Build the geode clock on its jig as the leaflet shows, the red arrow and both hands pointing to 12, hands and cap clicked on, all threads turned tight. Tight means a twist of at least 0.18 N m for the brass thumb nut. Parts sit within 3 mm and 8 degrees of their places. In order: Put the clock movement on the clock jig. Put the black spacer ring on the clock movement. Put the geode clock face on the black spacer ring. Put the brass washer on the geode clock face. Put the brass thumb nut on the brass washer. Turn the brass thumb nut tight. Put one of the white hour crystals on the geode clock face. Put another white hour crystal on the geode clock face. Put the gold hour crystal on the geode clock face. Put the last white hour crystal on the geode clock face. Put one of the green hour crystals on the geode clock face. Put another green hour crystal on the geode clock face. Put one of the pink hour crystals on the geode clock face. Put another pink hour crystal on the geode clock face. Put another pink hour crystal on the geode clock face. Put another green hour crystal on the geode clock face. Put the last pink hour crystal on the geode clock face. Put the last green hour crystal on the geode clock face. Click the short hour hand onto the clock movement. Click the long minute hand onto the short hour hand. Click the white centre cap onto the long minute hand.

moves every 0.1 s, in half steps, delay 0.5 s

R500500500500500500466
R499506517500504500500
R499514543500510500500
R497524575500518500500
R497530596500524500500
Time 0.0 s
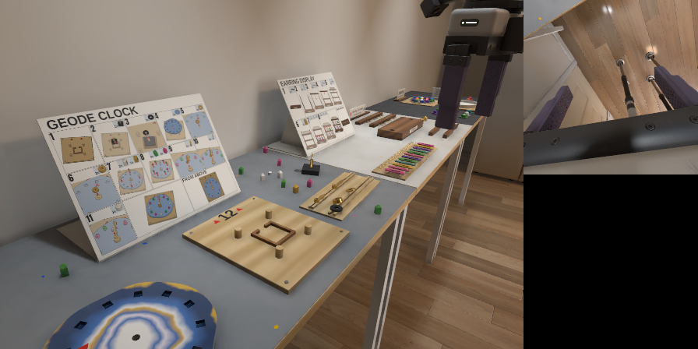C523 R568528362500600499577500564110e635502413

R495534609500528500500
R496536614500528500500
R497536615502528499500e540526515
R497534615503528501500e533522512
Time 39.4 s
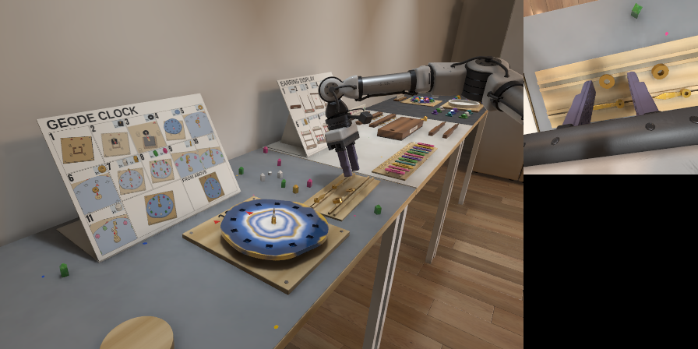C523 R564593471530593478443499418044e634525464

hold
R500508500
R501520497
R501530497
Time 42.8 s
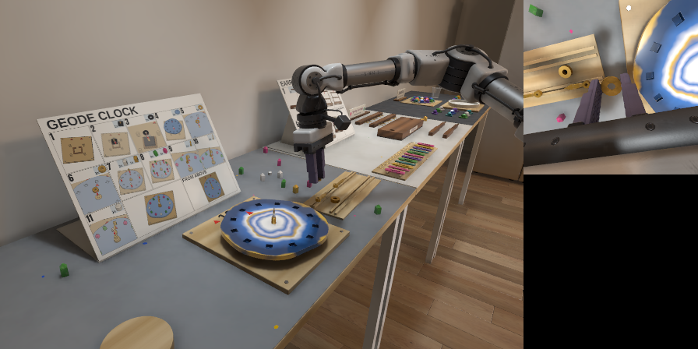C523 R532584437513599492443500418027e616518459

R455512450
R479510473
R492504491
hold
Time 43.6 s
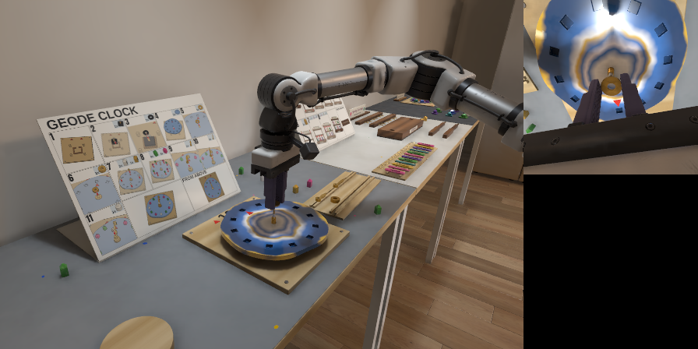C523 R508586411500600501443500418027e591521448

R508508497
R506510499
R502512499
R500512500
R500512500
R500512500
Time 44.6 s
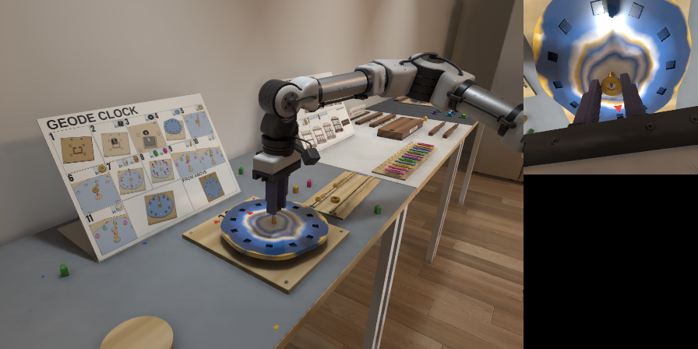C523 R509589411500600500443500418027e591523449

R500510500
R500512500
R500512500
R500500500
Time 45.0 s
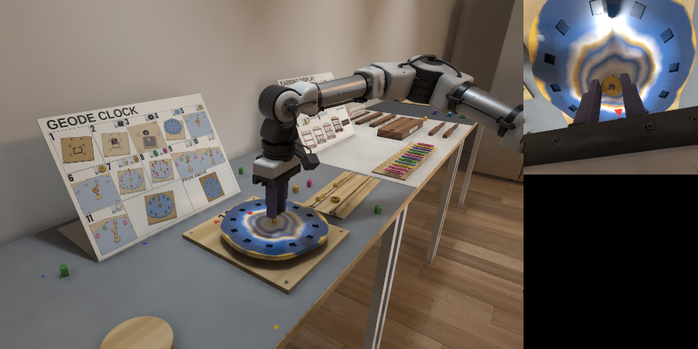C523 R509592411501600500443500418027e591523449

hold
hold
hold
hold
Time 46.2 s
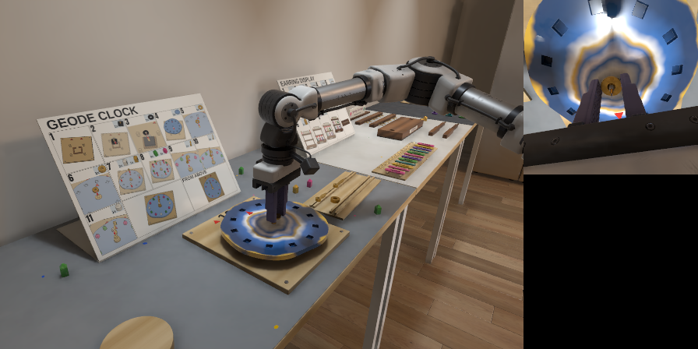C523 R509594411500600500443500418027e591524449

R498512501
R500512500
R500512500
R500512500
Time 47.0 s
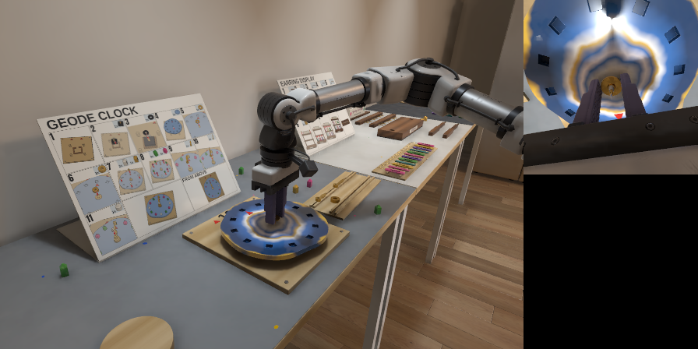C523 R509595411500600500443500418027e590525449

hold
R500500500499500498511
hold
hold
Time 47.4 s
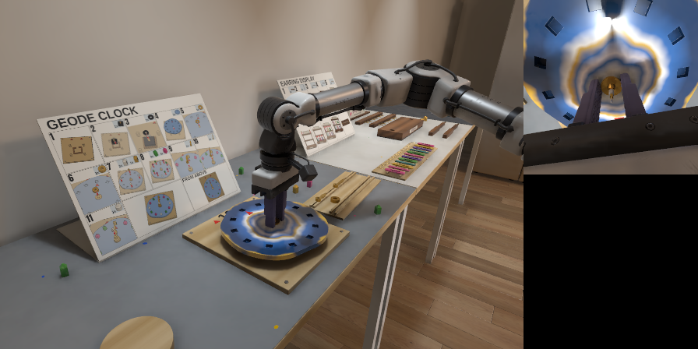C523 R509597411500600500443500418027e590526449

hold
hold
hold
hold
hold
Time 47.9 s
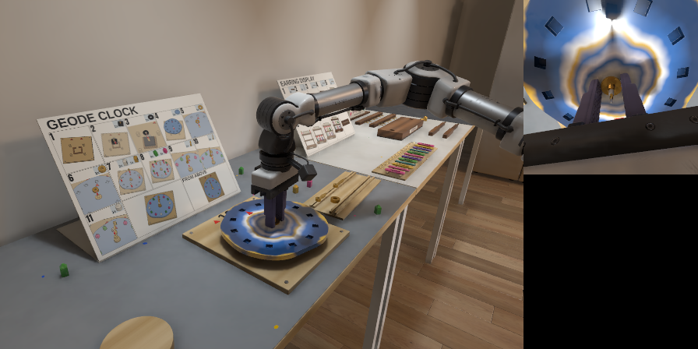C523 R509597411501600499443500418027e590526449

R500470500
R502438503500500500504
R516418518501496502500
R533424534500488500500
R540448541500456500500
R538472542500424500500
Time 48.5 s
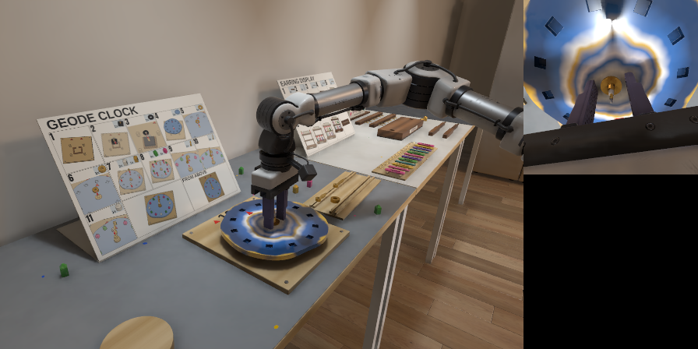C523 R509597411501600499443500418038e590526449

R537490540499406498500
R535494542501402497500
R535496542502400499500
R537498540500402500500
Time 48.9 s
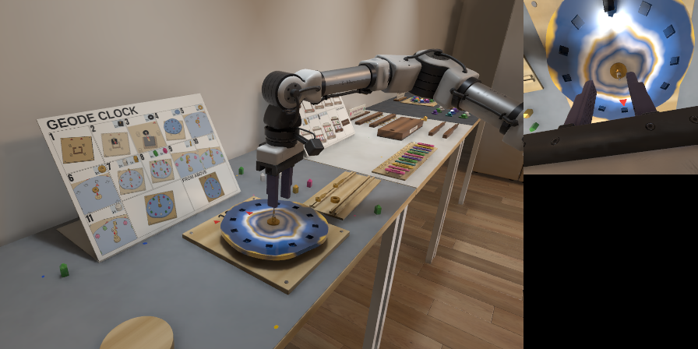C523 R512583415501600500446500416042e595520450

R537500541500402500500
R537502540499402498500
R537502540501400497500
R537500540502402499500
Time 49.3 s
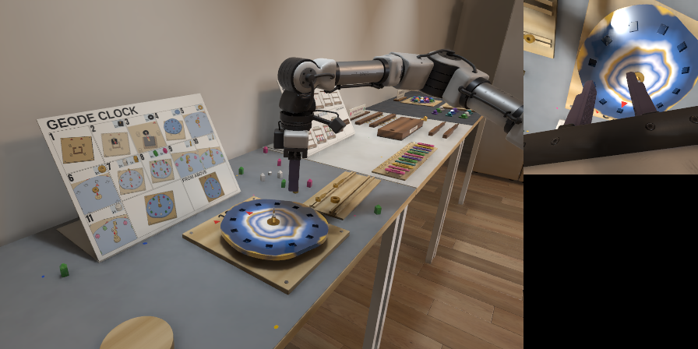C523 R519579423501600500502500400042e604522455

R537500540500402500500
R537502540499402498500
R537506540499400498500
R537508540502400499500
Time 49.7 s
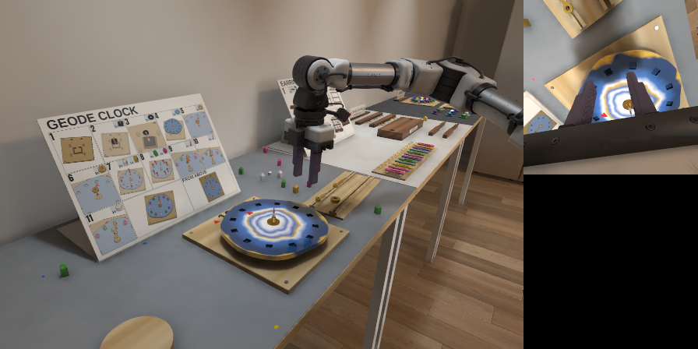C523 R527579431500600500565500424042e612526460

R537510540502402499500
R534512540501402497500
R533520538499402498500
R533526538499408498500
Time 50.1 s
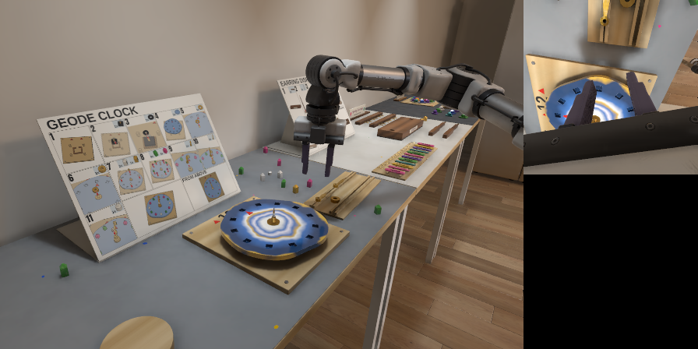C523 R535579440500600500600500491042e623532464

R540550541500438500500
R540570546
R530576533
R515562517
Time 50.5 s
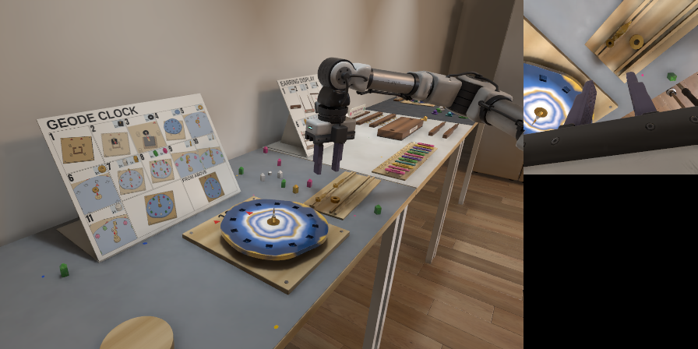C523 R541581447500600500587500550042e629536466

R505536504502500499500
R501514502
hold
hold
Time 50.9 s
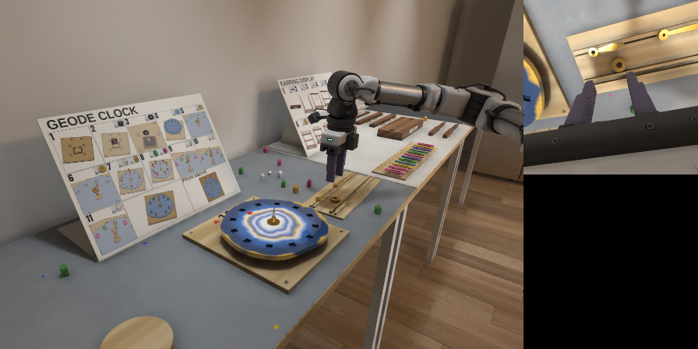C523 R549591456500600500557500582042e638543467

R499514498
R498530497
R498536497
R498530497e497524499
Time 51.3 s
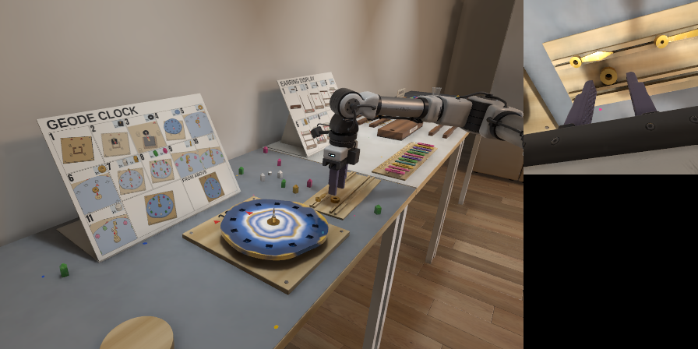C523 R551599458500600500557500582042e641547468

R499520498
R500512500
hold
hold
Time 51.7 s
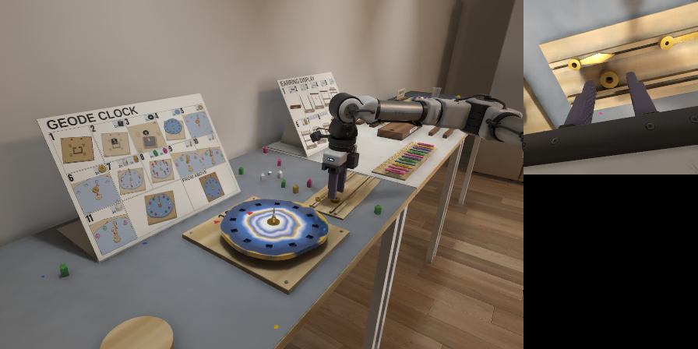C523 R551603457500600501557499582042e641548468

R500500500500500500470
hold
hold
hold
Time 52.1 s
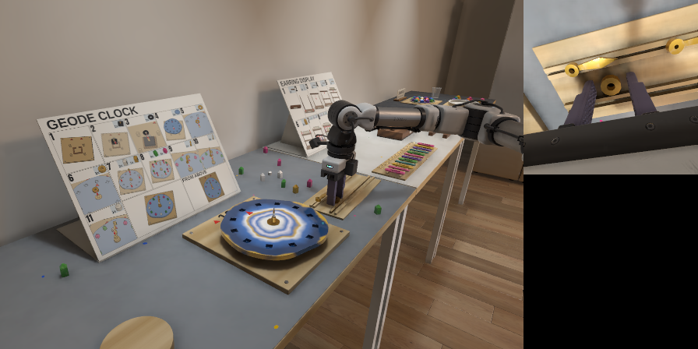C523 R550606457500600501557500582042e640552468

hold
hold
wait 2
R499474498
R497446495
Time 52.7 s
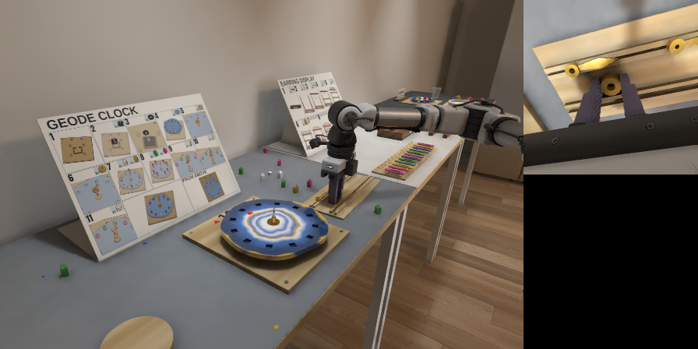C523 R550606457500600501557500582025e641552468

R485422483
R471416469499498498500
R455424450499488498500
R442442437500478500500
R434464428498468501500
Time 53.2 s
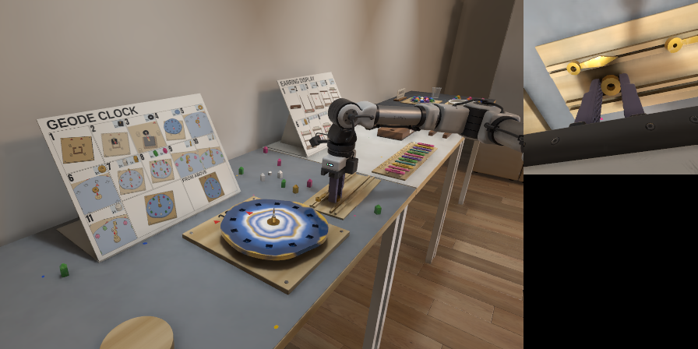C523 R550603457500600501557500582024e640551468

R430476426498462501500
R428488422500460500500
R425494422500460500500
R425500422500460500500
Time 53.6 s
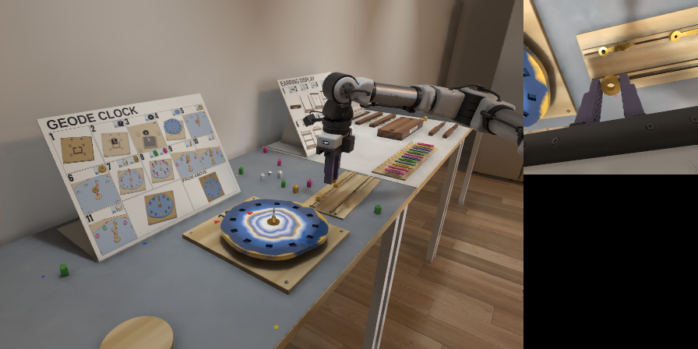C523 R544588450501600500553499585024e633542467

R426502423500462500500
R429504424501466502500
R431506427499472503500
R444510441498482501500
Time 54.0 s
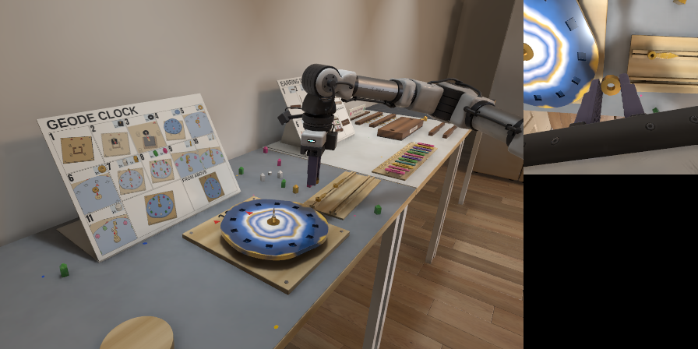C523 R530583435501600500529500596024e617539464

R462512458
R479510478
hold
R500500500501500502500
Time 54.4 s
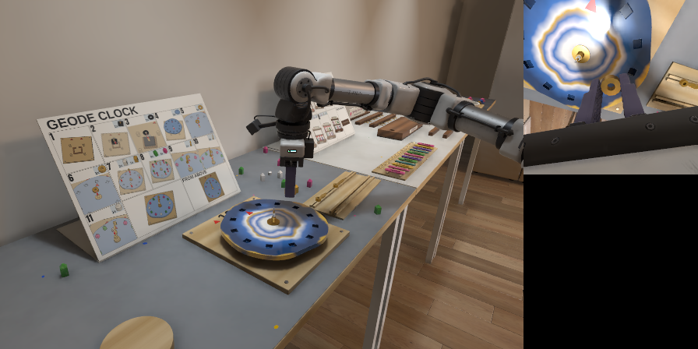C523 R515584419501600500504500600024e598538457

R501498502
hold
R499502498
R499506498
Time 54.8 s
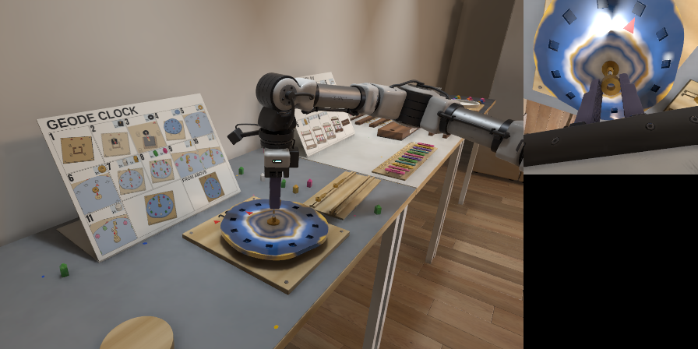C523 R508586412501600500498500600024e589539451

R500510500
R498510501
R500512500
R500512500
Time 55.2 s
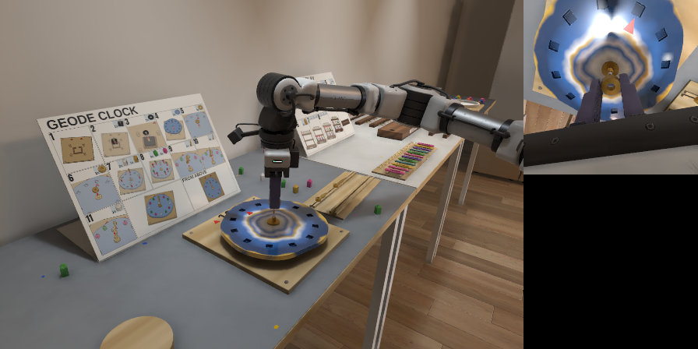C523 R508586412500600500498500600024e589539451

R500514500
R500512500
R500512500
R500512500
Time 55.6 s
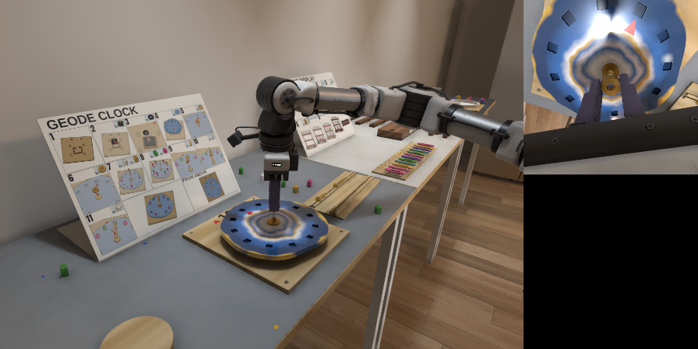C523 R507588412500600500498500600024e589539451

R500512500
R500512500
R500512500
R500512500
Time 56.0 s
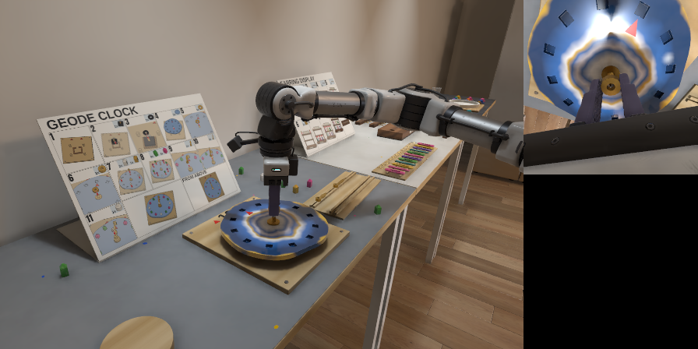C523 R508590412500600500498500600024e588541452

R500512500
R500508500
hold
hold
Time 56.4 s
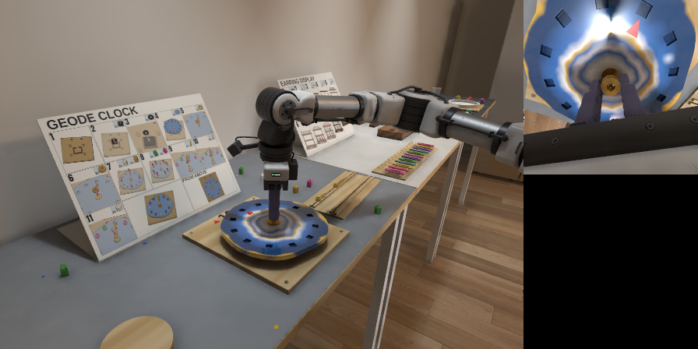C523 R508593412500600500498500600024e589542452

R500502500
R500504500
hold
R500506500
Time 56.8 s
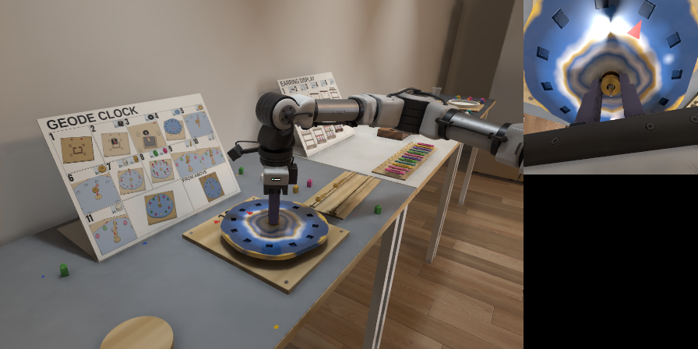C523 R508595412500600500498500600024e589543452

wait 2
R501504502500544500500e497508499
R501504502498588501500
R500504500498612501500
R500504500498614501500
R502502499500616500500
R502502499498616501500
R502502499498614501500
R500502500498614501500
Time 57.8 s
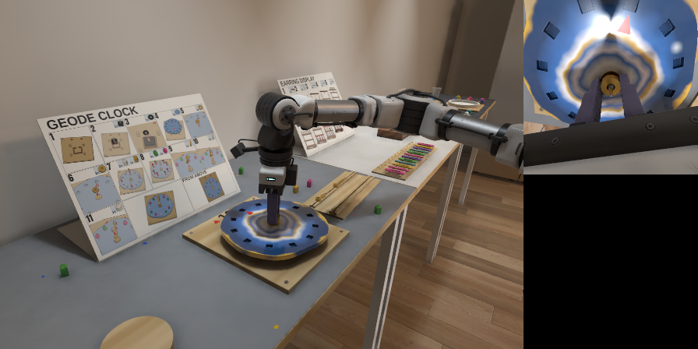C523 R508595412500600500526500597024e589544452

R499502498498614501500
R499502498499614503500e501504502
R499502498499614503500
R497502499499614503500
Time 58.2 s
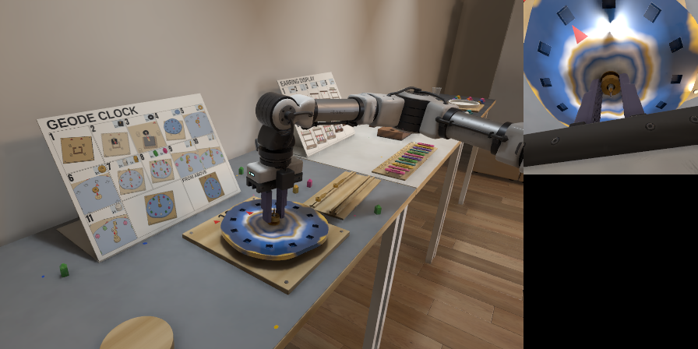C523 R508595412500600500587500549024e589542452

R497502499499614503500
R497502499501612502500
R498502501501612502500
R498502501501614502500
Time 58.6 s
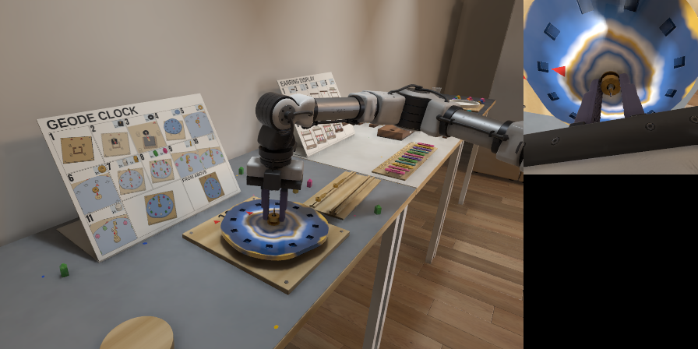C523 R508595412501600500596499472024e589541452

R498502501501614502500
R498502501501614502500
R497502502501614502500
R497502502501614502500
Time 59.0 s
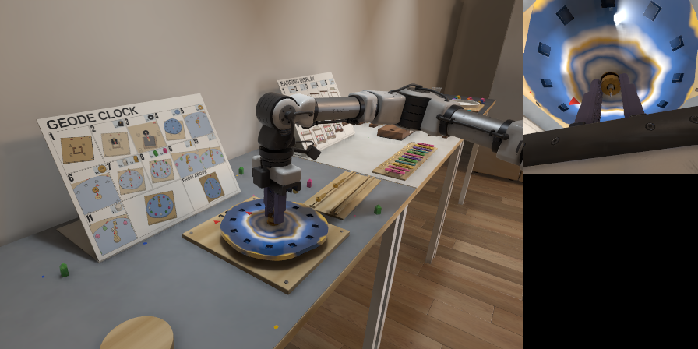C523 R508595411501600500539499408024e589540452

R498502501501614502500
R499502503501614502500
R499502503500614500500
R499502503500614500500e502494499
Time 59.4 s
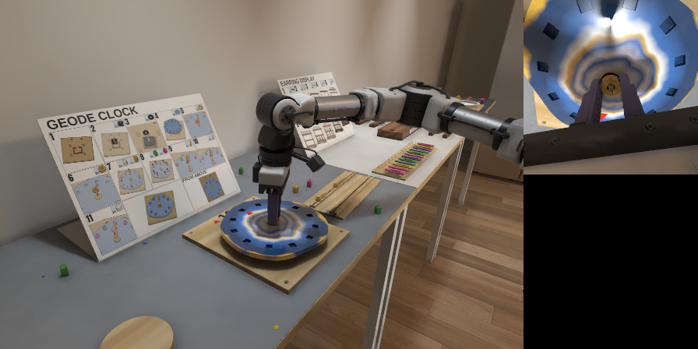C523 R508595411500600499471500404024e589538452

R499502503500614500500
R499502503500614500500
R501502502500614500500
R501502502500606500510
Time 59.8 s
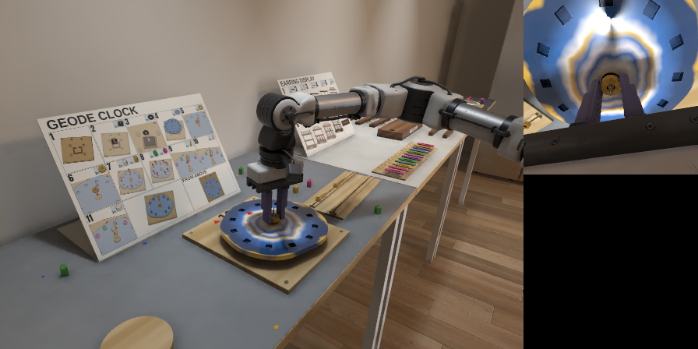C523 R508595411500600500411500454024e590536452

R501500502500570500509
R500500500500522500500
R500500500500462500500
R500500500500416500500
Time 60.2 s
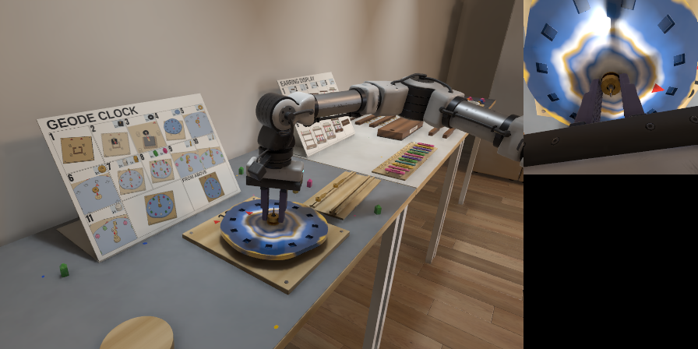C523 R508595411500600500405500530024e589534451

R500500500500392500500
R500500500500388500500
R500500500500388500500e500520504
R500500500500388500500
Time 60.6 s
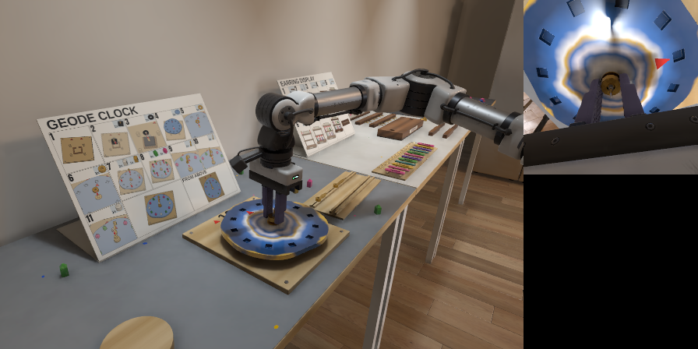C523 R508595412500600500429500570032e590532451

R500500500500386500500
R501500502502386499500
R501500502502388499500
R500500500500388500500
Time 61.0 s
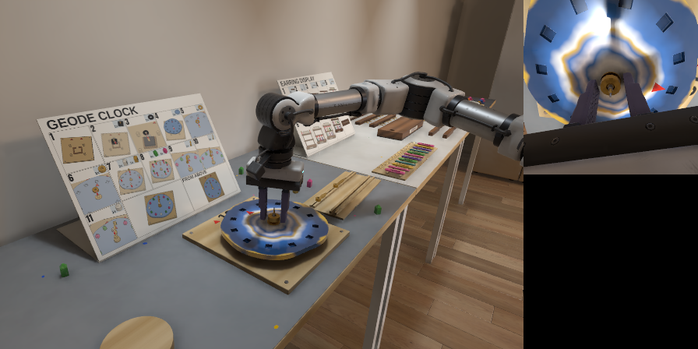C523 R508595412500600500401500515033e590534451

R499500498500388500500
R500500500500388500500
R500500500500388500500
R500500500500388500500
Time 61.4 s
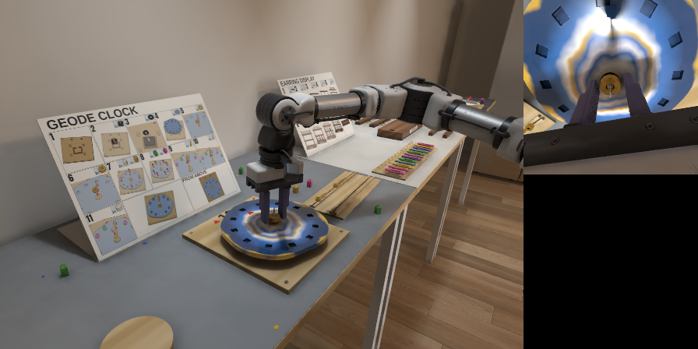C523 R508595412500600500420500440033e589537452

R500500500500388500500
R500500500500388500500e498514501
R500500500502388499500
R500500500502388499500
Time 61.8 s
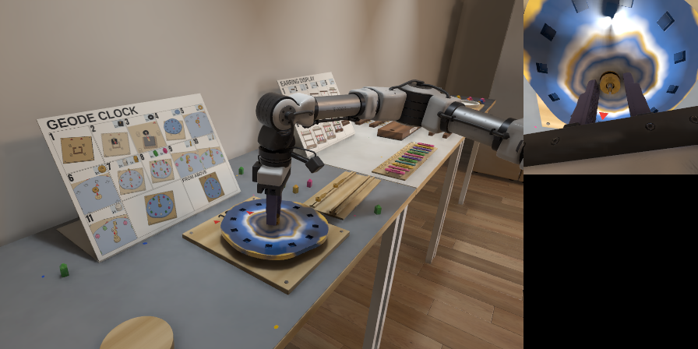C523 R508595412500600500485500401033e589538452

R500502500500388500500
R500500500500388500500
R500500500500388500500
R500500500502388499500
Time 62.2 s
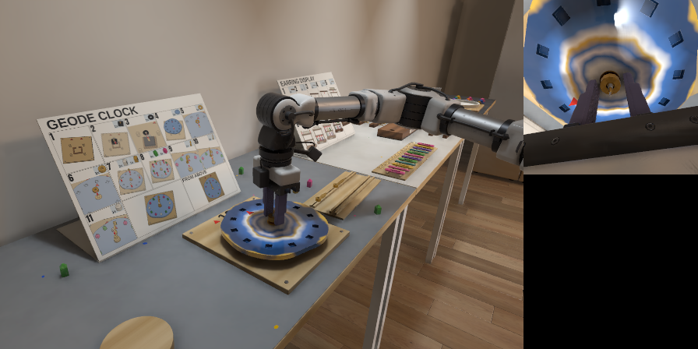C523 R508595412500600500559500420033e589540452

R500500500502388499500
R500500500502388499500e497512499
R500500500499386498500
R500500500499386498500
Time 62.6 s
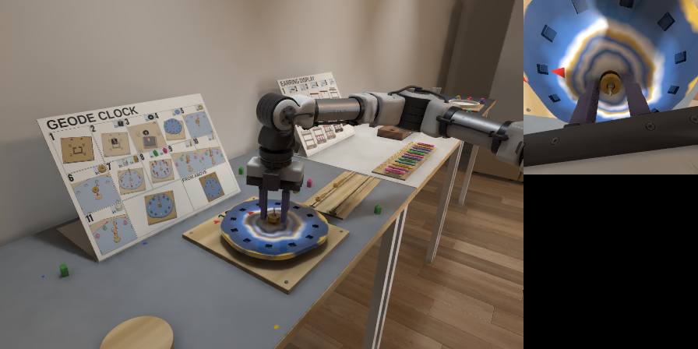C523 R508595412500600500599500485033e589542452

R498500501502388499500
R500500500502388499500
R500500500500388500500
R500500500500396500500
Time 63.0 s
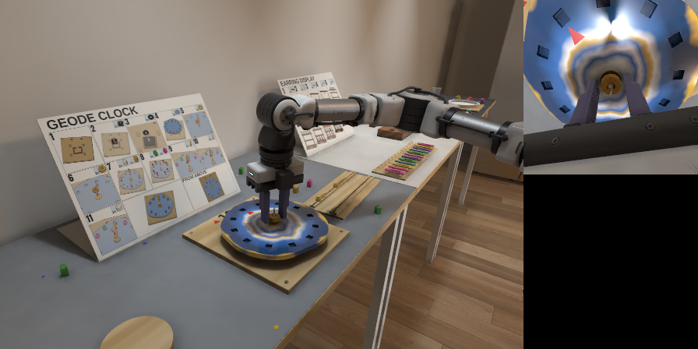C523 R508595412500600501581500559033e589543452

R500500500500432500500
R500500500
R500500500500494500500
R500500500500500500479
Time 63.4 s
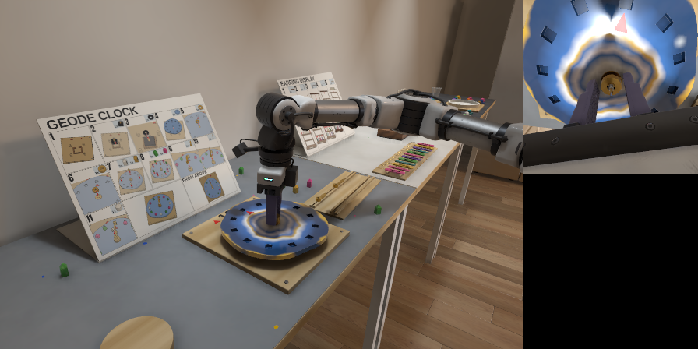C523 R508595412500600500515500599033e589544452

hold
hold
hold
hold
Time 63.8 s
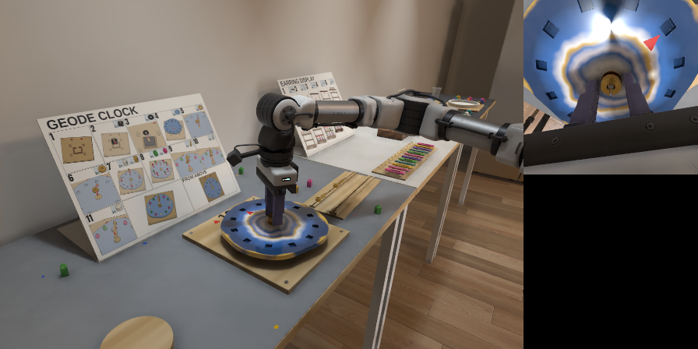C523 R508595412500600500466500594033e589544452

hold
hold
hold
R500500500500544500500
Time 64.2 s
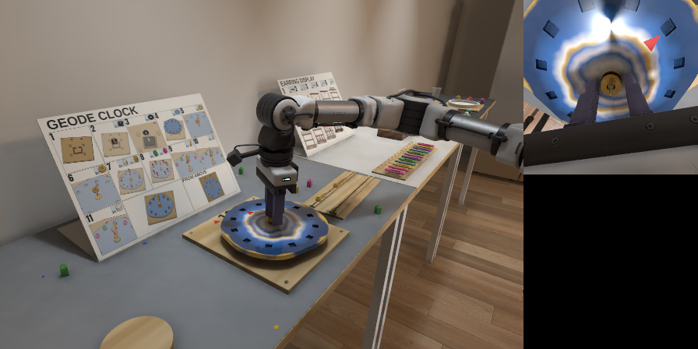C523 R508595412500600500466500594028e589544452

R500500500500586500500
R500500500500610500500e500504500
R500500500500612500500
R500500500500612500500
R500500500500612500500
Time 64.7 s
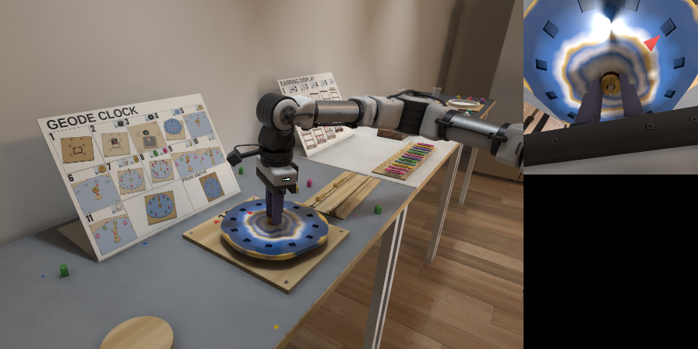C523 R508595412500600500467500594024e589544452

R500500500498612501500
R500500500499612503500
R500500500501612502500
R500500500500612500500
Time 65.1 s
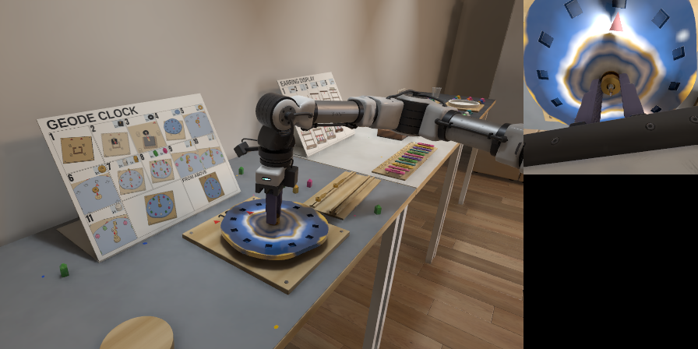C523 R508595412500600500541500591024e589544452

R499500498498614501500
R499500498499614503500
R499500498501612502500
R500500500501612502500e500500500
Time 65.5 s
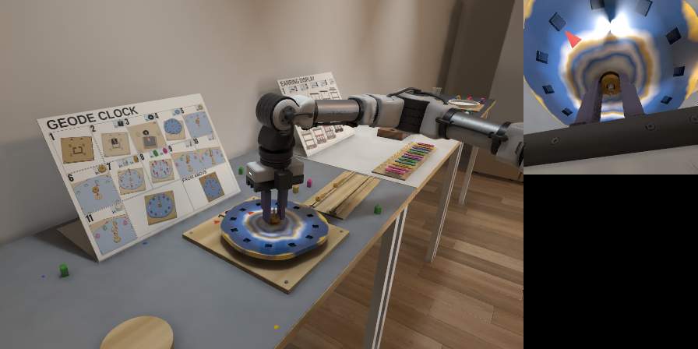C523 R508595412500600500593500536024e589543452

R500500500501612502500
R500500500499612503500
R498500501501612502500
R498500501500612500500
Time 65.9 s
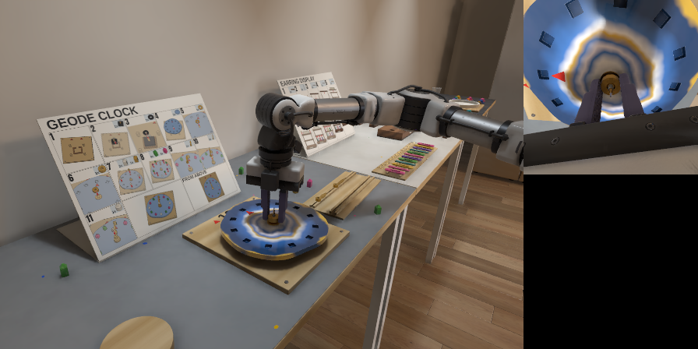C523 R508595412501600500591499459024e589541452

R498500501500612500500
R498500501501612502500
R498500501501614502500
R498500501501614502500
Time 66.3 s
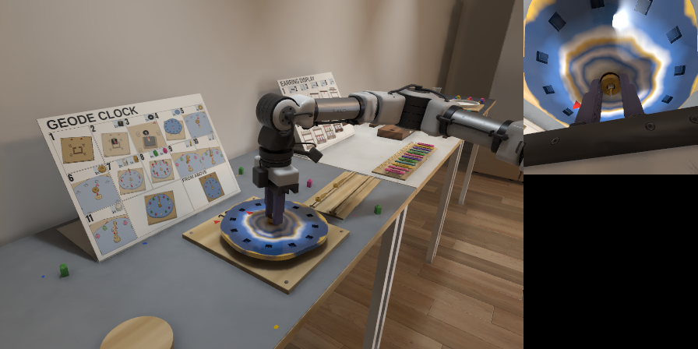C523 R508595412500600499536500407024e589541452

R498500501500612500500
R498500501500612500500
R499500503501612502500e499494498
R499500503501612502500
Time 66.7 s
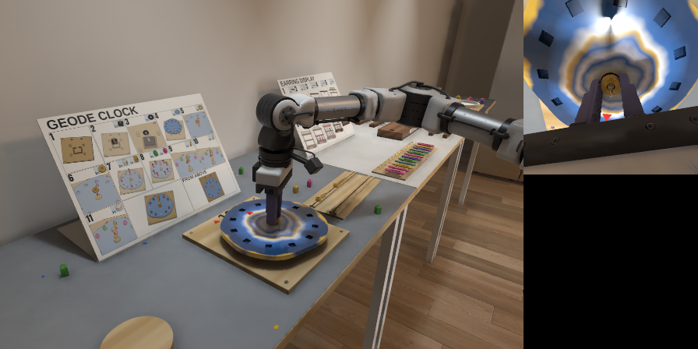C523 R508595411500600500451500413024e589538452

R499500503500612500500
R501500502500614500500
R500500500501614502500
R500500500501606502510
